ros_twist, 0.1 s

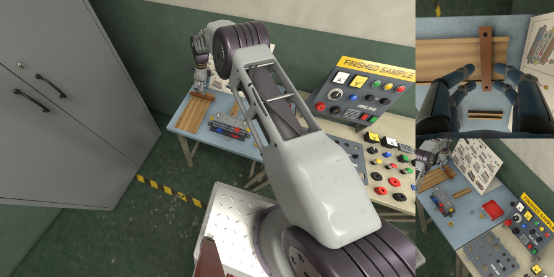R 810 448 897, 0 -1 -100, 100 -5 0, 34, tips 18 -25 147, 18 25 147, -18 24 146, -18 -25 146. Camera 187 211 1502, 46 15 -88, 31 -95 0

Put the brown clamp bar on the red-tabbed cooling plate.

twist: {linear: {x: 0.005, y: 0.008, z: -0.027}, angular: {x: 0.00, y: 0.00, z: 0.00}}
gripper: {position: 0.035}
thumb: {thumb_x: 0.000, thumb_y: 0.000, thumb_z: 0.000}
index: {index_x: 0.000, index_y: 0.000, index_z: 0.000}
middle: {middle_x: 0.000, middle_y: 0.000, middle_z: 0.000}
ring: {ring_x: 0.000, ring_y: 0.000, ring_z: 0.000}
